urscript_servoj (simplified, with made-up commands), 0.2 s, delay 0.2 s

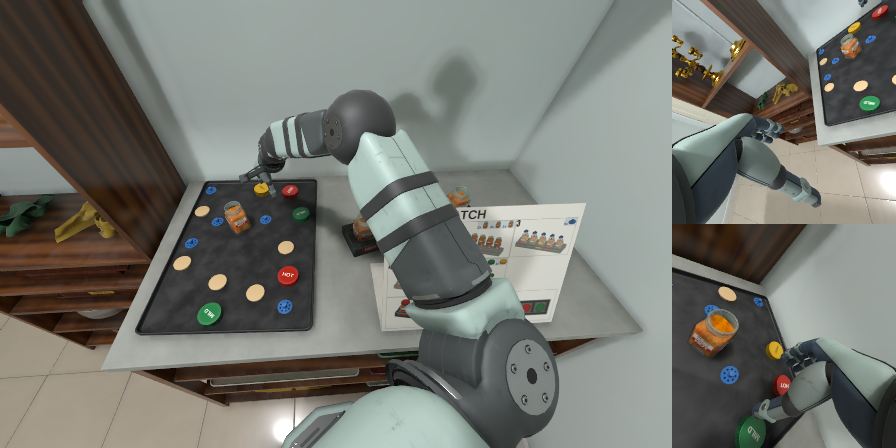R joints 123 11 10 69 12 -16 -10, 685 -253 148, -1 1 -100, 100 -10 -1, 67, tips 13 0 105, 18 79 106, 3 79 105, -11 79 102. L joints 170 54 55 137 73 -17 -11, 380 229 321, 0 0 -100, -100 0 0, 81, tips 13 10 103, 18 -89 104, 3 -89 105, -11 -90 102. Torso joints 708. Base. Head -39 49. Camera 116 -48 639, 51 -41 -75, -63 -78 0
right: servoj([2.1405, 0.1834, 0.1690, 1.2028, 0.2157, -0.2813, -0.1750])
right: rq_move(44)
right: set_thumb([0.013, 0.000, 0.105])
right: set_index([0.018, 0.079, 0.106])
right: set_middle([0.003, 0.079, 0.105])
right: set_ring([-0.011, 0.079, 0.102])
left: servoj([2.9689, 0.9376, 0.9671, 2.3991, 1.2796, -0.3040, -0.1968])
left: rq_move(0)
left: set_thumb([0.013, 0.010, 0.103])
left: set_index([0.018, -0.089, 0.104])
left: set_middle([0.003, -0.089, 0.105])
left: set_ring([-0.011, -0.090, 0.102])
set_torso([0.708])
set_base([0.000, 0.000, 0.0000])
set_head([-0.6756, 0.8489])

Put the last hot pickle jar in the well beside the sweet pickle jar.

right: servoj([2.1376, 0.1798, 0.1704, 1.1982, 0.2183, -0.2823, -0.1720])
right: set_thumb([0.013, -0.001, 0.105])
right: set_ring([-0.011, 0.080, 0.102])
left: servoj([2.9670, 0.9429, 0.9630, 2.3959, 1.2804, -0.3007, -0.2046])
set_base([0.002, 0.002, 0.0202])
set_head([-0.6744, 0.8487])
